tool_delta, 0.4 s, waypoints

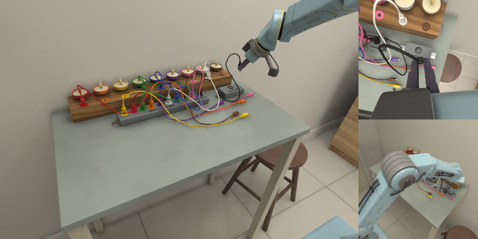R 238 324 770, -35 84 42, 63 -13 76, 11. Base. Camera 1244, 1 60 80, 100 -2 0

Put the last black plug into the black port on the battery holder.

R494498546502513521489 B500500500
